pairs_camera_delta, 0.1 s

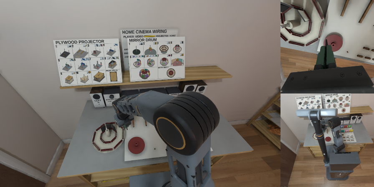R -89 186 638, 0 70 71, 83 -39 39, 3. Base. Head -6 39. Camera 740, 0 -78 -63

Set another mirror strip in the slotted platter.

position x=-59 y=-11 z=-10 rotation rx=+0.4 ry=+6.5 rz=+7.1 grip=-3 | base forward=+0 left=+0 turn_left=+0.0
